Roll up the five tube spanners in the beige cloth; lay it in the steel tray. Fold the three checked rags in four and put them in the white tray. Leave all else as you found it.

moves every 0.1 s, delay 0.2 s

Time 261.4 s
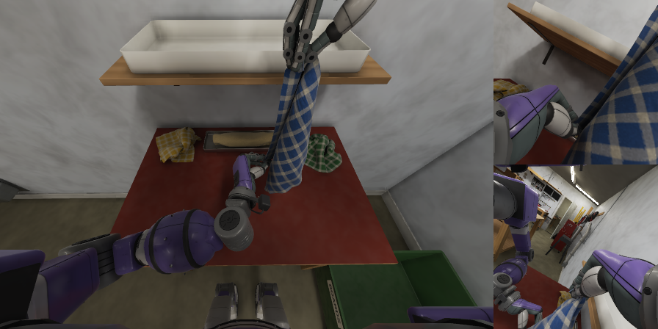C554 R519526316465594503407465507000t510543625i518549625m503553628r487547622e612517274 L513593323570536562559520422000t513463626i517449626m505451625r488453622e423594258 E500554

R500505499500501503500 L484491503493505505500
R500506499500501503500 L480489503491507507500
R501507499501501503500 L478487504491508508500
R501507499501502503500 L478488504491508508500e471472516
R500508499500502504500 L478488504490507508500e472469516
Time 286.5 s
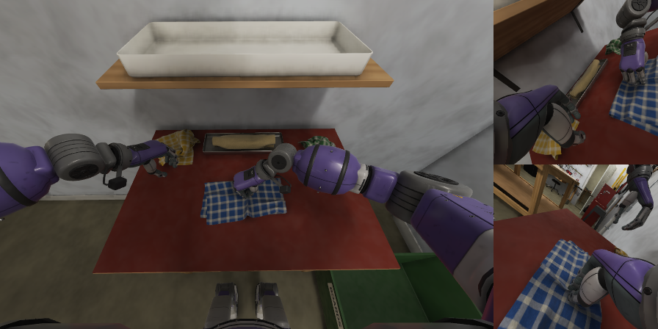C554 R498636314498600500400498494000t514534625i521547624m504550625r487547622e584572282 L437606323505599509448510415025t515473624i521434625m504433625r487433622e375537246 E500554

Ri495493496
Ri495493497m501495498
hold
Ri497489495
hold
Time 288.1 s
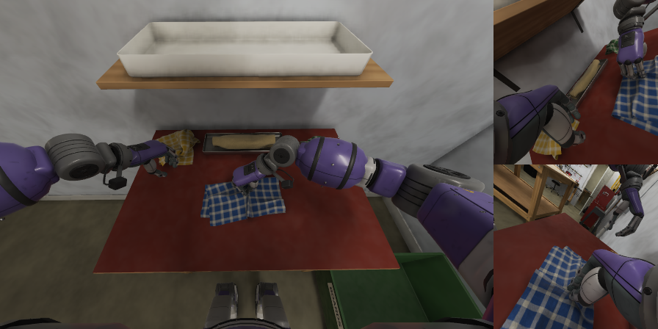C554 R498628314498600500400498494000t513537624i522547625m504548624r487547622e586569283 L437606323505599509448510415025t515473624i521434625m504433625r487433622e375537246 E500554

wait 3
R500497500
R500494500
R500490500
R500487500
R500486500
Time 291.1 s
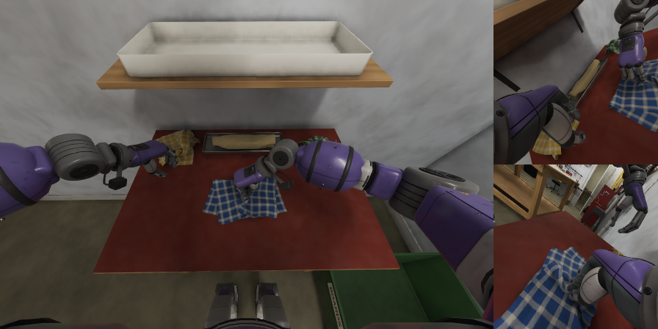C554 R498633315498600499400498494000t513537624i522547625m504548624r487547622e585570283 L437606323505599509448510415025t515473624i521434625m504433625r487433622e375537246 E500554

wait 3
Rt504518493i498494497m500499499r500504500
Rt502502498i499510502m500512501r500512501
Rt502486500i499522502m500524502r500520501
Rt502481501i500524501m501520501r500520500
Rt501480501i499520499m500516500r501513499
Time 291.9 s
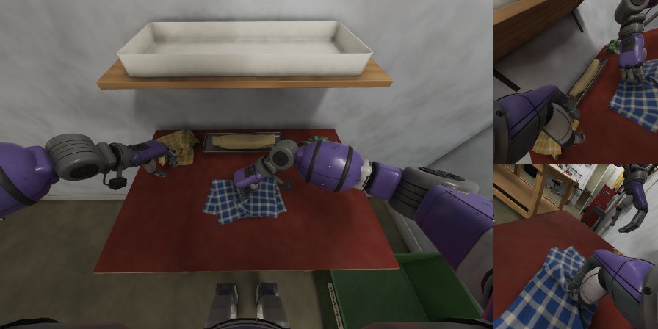C554 R498633315498600500400498494000t513538624i522549625m504551625r487551622e585570283 L437606323505599509448510415025t515473624i521434625m504433625r487433622e375537246 E500554

Rt500491500r500510499
Ri499504500
Ri500501500r500504500
hold
hold
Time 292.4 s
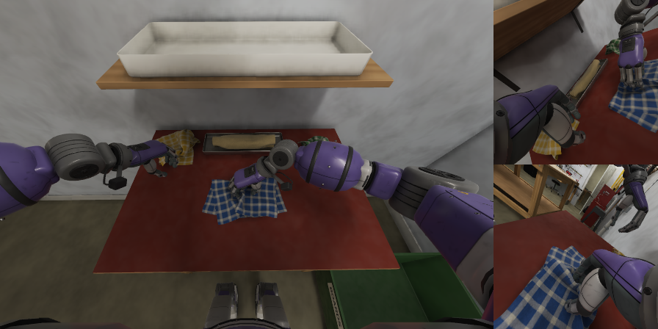C554 R498633315498600500400498494040t515519624i521575626m504574625r487574622e585570283 L437606323505599509448510415025t515473624i521434625m504433625r487433622e375537246 E500554

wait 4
R500497500
R500492501
R500483502500501501500
R500476502500503501500
R499472503500507502500
R497471505500511502500
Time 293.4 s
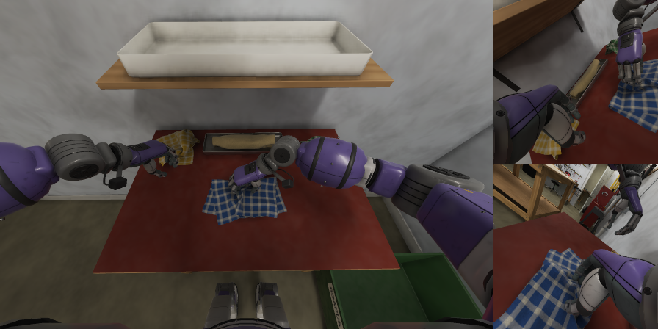C554 R498628315497600500400497495040t515519624i521575625m504574625r488575622e586569283 L437606323505599509448510415025t515473624i521434625m504433625r487433622e375537246 E500554

R494472506500514502500
R492474507500517502500
R491480507500518502500
R489484507501518501500
R491491505500513501500
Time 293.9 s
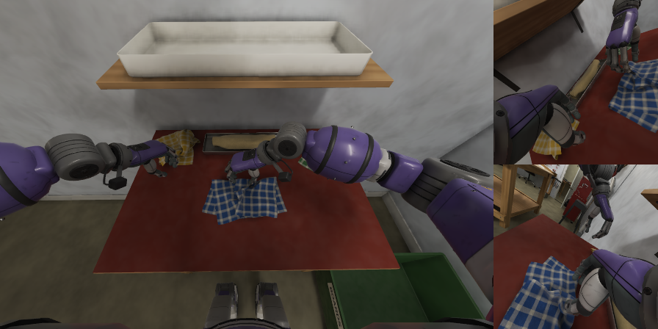C554 R495614318494600501402494519040t515519624i521575625m504574625r488575622e589565284 L437606323505599509448510415025t515473624i521434625m504433625r487433622e375537246 E500554

hold
R499500500500501500500
hold
hold
R498501501501503499500t500501500i500499500m500499500r500499500 L496499499500501500500
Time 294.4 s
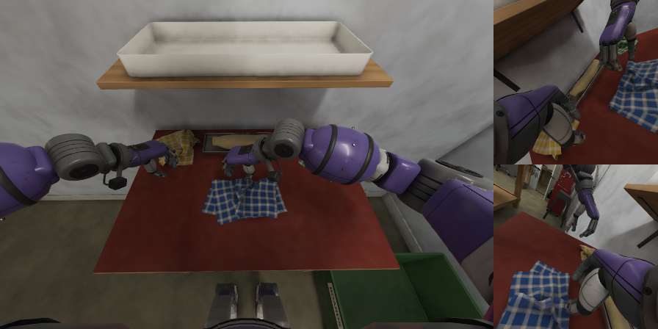C554 R492611320493600502406493533040t515519624i521575625m504574625r488575622e587566284 L437606323505599509448510415025t515473624i521434625m504433625r487433622e375537246 E500554

R495503502501507499500t500502500r500497500 L493499498500502500500
R492504502502511498500t501509499i500495499m500497499 L489499497500502500500
R490505502503514497500t500501500i500499500m501500500 L486498496500503500500
R488505502503516497500t500507499i500496500m500497500r500499500 L484498496500503500500
R488505503503516498500t499498501i500500501m500499501 L484498496500503500500
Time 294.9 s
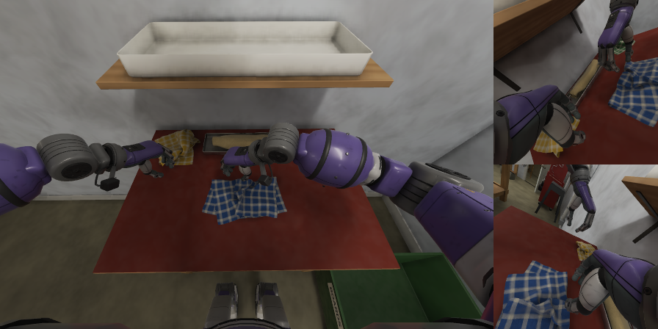C554 R490612321496600505410495544034t515524624i521572625m504573625r488572622e585568284 L434605322506599509446510417025t515473624i521434625m504433625r487433622e374535244 E500554

R488505504503516498500t500504500i500497500m500499500e480513502 L484498495500503500500
R488506504503517497500t500497501i500501500m500499500e478512502 L484498495500503500500
R488506503503516497500i500500499 L485498496500503500500
R488505503503516497500i500501500 L485498496500503500500
R488507503503516497500 L484499495500503500500
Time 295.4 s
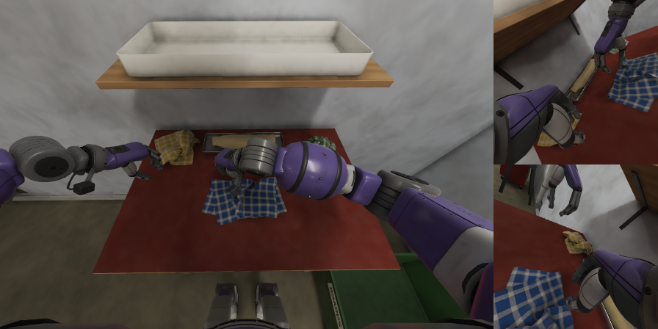C554 R484615323503599510427496568031t515525624i521570625m504571625r488572622e575575284 L426604320506599508441510420025t515473624i521434625m504433625r487433622e373530239 E500554

R488507503503516497500 L485498495500503500500
R487509504502516496500 L485498495500504500500
R486510505502517495500 L484499495499504500500
R486512505501516495500 L484500495499505500500
R486512505501516496500 L485500495500505500500
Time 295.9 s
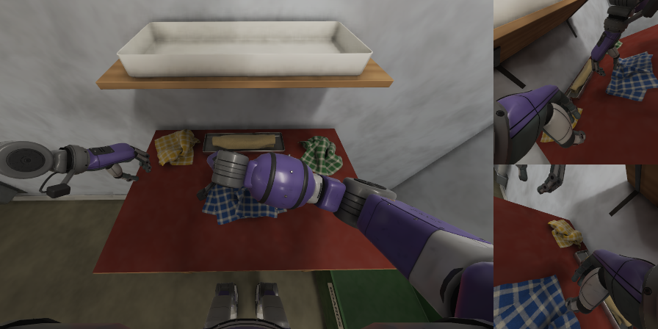C554 R478619325512599512449496586033t515523625i521571625m504570625r488572622e560582284 L418603317507599508436510424025t515473624i521434625m504433625r487433622e372527235 E500554

R486513505501516496500 L486500494500506500500
R486513505502516495500e464499499 L485500493500506500500
R486513505501515495500e465494503 L484500493500506500500
R486513505501515495500e466490505 L485500493500506500500
R490518504501512496500e473491504 L485500494500506500500
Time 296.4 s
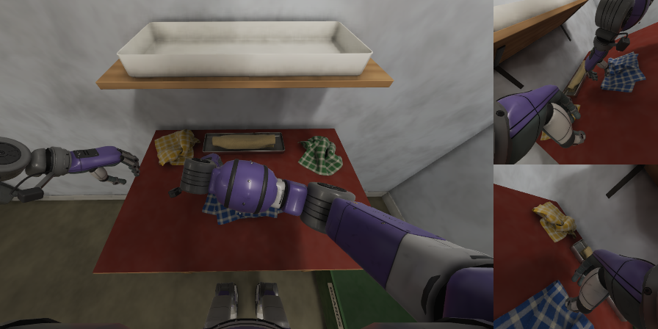C554 R471625327524597508476497597033t515523625i521571625m504570625r488572622e542584283 L410603314507599507429510430025t515473624i521434625m504433625r487433622e372525232 E500554

R495521503501508498500e483492503 L486500494500506500500
R499521502501504499500e492494503 L489500494500505500500
R502517500e498495504 L492500496500504500500
R501511499e500497503 L495500498
R501504500
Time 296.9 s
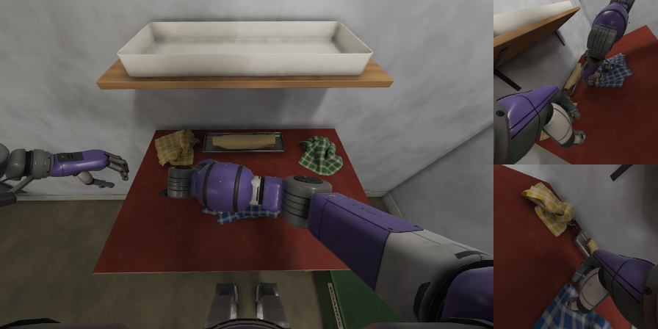C554 R468635329530595505492497600033t515523625i521571625m504570625r488572622e530580285 L403603311508599507423511438025t515473624i521434625m504433625r487433622e372524230 E500554

hold
Rt501500500
R501502500t501503500i500497500m500497500r500497500
Rt501506500i500495500m500495500r500495500
R501501501m500495500r500495500
R501501502t501505500i500495500m500495500r500495500
R500501503t501505500i500495500m500495500r500495500
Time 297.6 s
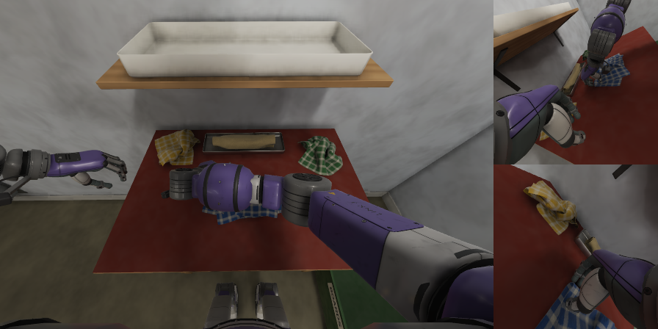C554 R468636329529595505492497600029t514524625i521569625m504568625r488569622e530579286 L402603311508599506422510438025t515473624i521434625m504433625r487433622e372524231 E500554

R500501503t501505500i500495500m500495500r500495500
R500501503t501505500i500495500m500495500r500495500
R500501503t501506500i500495500m500495500r500495500
R500501503t501506500i500494500m500495500r500495500
R500502503t501507500i500494500m500494500r500495500
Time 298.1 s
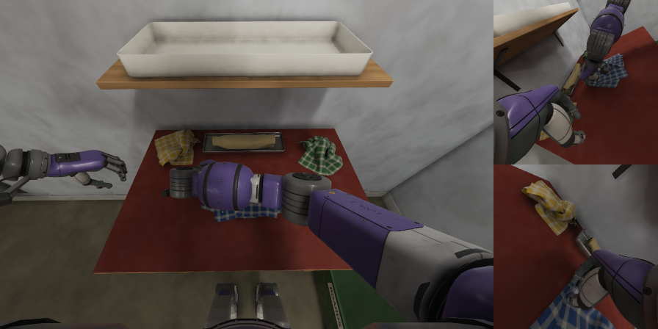C554 R468636330529595505492497600016t514530625i521562626m504561625r488561622e529578286 L402603311508599506422510438025t515473624i521434625m504433625r487433622e372524230 E500554

R500502503t501503499i500494499m500494499r500494500
R501502503i500493500m500493499r500494500
R501502502i500493500m500494500r500494500
R501502501i500493499m500495500r500494500
Ri500494498m500494499
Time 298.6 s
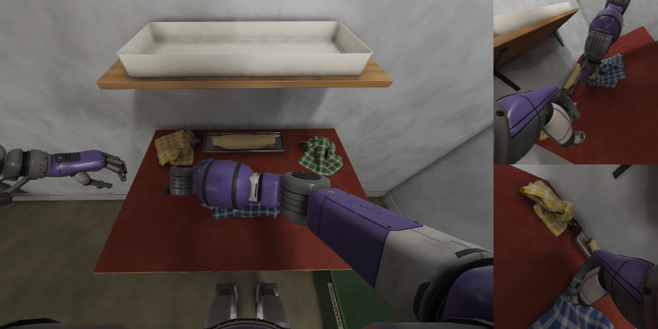C554 R468636332529595506492497600007t514533625i521556626m504554626r488554622e529578286 L402603311508599506422510438025t515473624i521434625m504433625r487433622e372524231 E500554

Rt502511497i500493497m500498498
Rt502519494i499489495m501497497
Rt503525491i498487494m501495496
Ri498488495m501494497
hold
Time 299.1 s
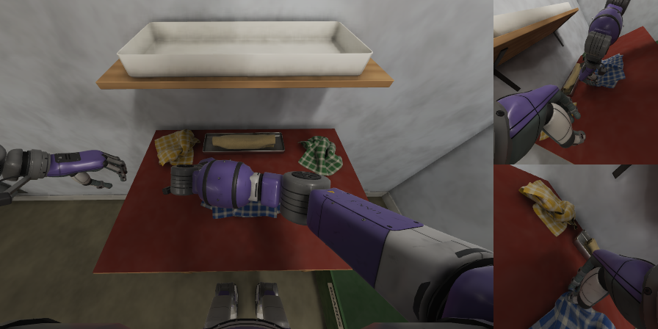C554 R468636332529595506492497600000t514534624i521549625m504550625r488547622e529578286 L402603311508599506422510438025t515473624i521434625m504433625r487433622e372524230 E500554

hold
hold
Rm500493497
R501498500 L502501501499499500500
R502493499500500501500i502487495 L506502502498498499500
R503485498t505520493i502489495m501494497 L511503504497497498500
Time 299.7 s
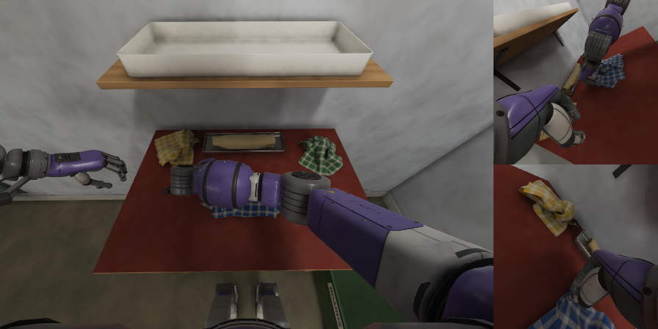C554 R468636332529595505492497600000t512535624i518549625m504550625r488547622e529578286 L402603311508599506422510438025t515473624i521434625m504433625r487433622e372524230 E500554

R503477496500500502500t503513496i501493497m501496498 L516504505496495496500
R503473496499500502500t503510498i497495498e511492510 L520505506496494495500
R504473496499500502500t503511497e511487514 L521506505495494495500
R505472496500500503500t503513496i498492497m500495498e512484516 L521505505495493495500
R507474495500501503500t503516495i498490496m500494498e513483515 L520504504495493495500
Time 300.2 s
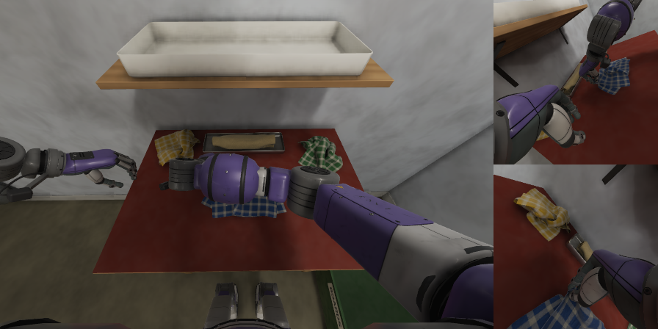C554 R470626330527596505492497600000t513537624i522549625m504550625r488547622e533576289 L410605313514599501428511432025t515473624i521434625m504433625r487433622e372526233 E500554

R508473494499501503500t504518493i498489495m500493497e513484513 L521503504495493494500
R509475494499501503500t504521492i498488494e514490508 L521503503495493494500
R511474494499501504500t504519493i498489495e516494506 L521503503495493494500
R512475494499501504500t504520492i499487494m501493496 L521503503496493494500
R513475495499500504500t505518494i500488495m501494497 L520503503496493493500
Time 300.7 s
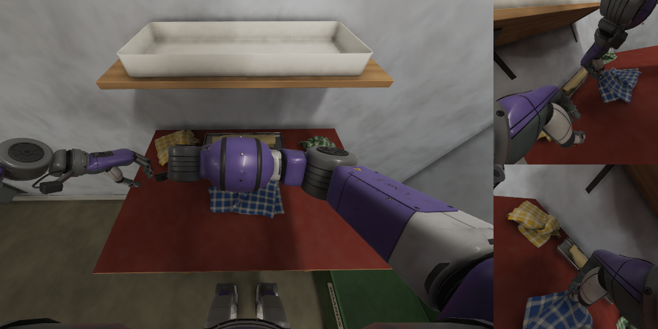C554 R474612327521598505493497600000t512538624i520549625m503549626r488547622e540569295 L421607314524597494438510422025t515473624i521434625m504433625r487433622e373530237 E500554

R512475494500500504500t505520493i501486495m501493497 L521503503496493493500
R512475494500501504500t505514496i502490497m501494498 L521503502496493494500
R512475494499501504500t503511497i499492497m501495498e513490505 L521502502496493494500
R512475495499501504500e515484508 L521502502496494493500
R512476495500502504500e515480509 L520502502497494493500
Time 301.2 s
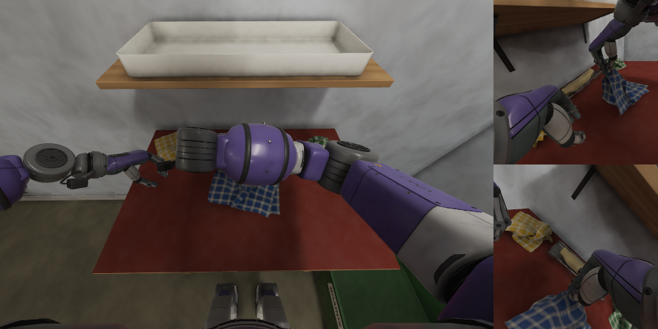C554 R479600324513599504494496600000t513537624i522548625m503549626r488547622e549567297 L431608315535593491448511415025t515473624i521434625m504433625r487433622e373533241 E500554

R513476496500502504500e515479509 L521503501497493493500
R514475496499502504500e516477509 L522502501497493493500
R514476496499502504500e516477508 L521502501497493493500
R515475496500502504500e517476507 L521501501497493493500
R513478497500502503500e515478505 L518502500497494494500
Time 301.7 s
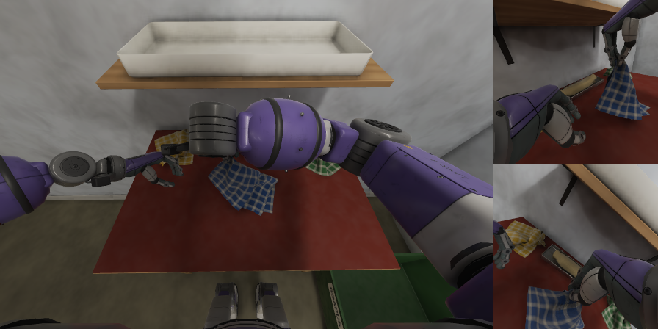C554 R486586322505600503498497600000t513537625i521548625m504549626r488547622e557557301 L444609316549587490462511408025t515473624i521434625m504433625r487433622e374537244 E500554

R510483498499501503500e512482503 L515501501498496496500e502501508
R505489498e507489501 L509501501499497497500
L504500501
R500499500
hold
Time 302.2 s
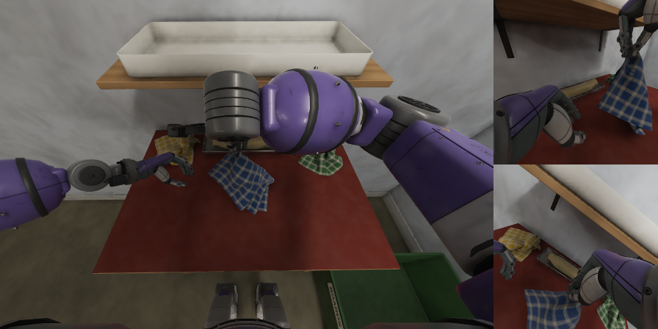C554 R491578320500600503500497600000t513537625i521548625m504549626r488547622e564547304 L452609317556582491470510405025t515473624i521434625m504433625r487433622e375538248 E500554

hold
hold
hold
hold
hold
